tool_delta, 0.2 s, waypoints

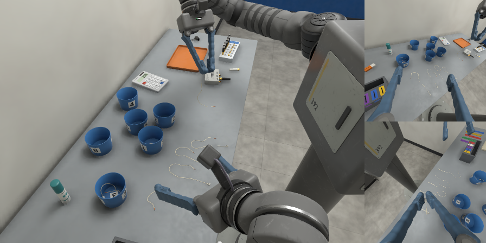R 73 401 629, 25 79 -56, -90 -1 -43, 4. L 14 435 285, -43 57 70, 83 -6 56, 124. Camera 678, 0 70 71, 100 0 0

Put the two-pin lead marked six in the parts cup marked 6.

R500555476486501517496 L500500500
